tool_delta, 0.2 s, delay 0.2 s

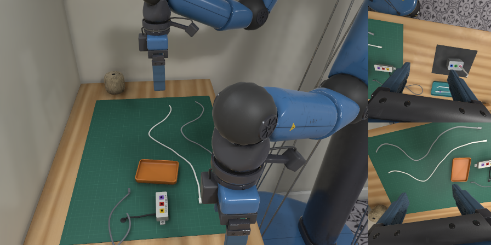R -65 395 753, 0 100 0, 9 0 -100, 94. L 73 435 310, 0 100 0, 5 0 -100, 82. Camera 617, 0 59 81, 100 -1 0

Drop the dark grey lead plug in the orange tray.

R500500500 L445429528500500542438
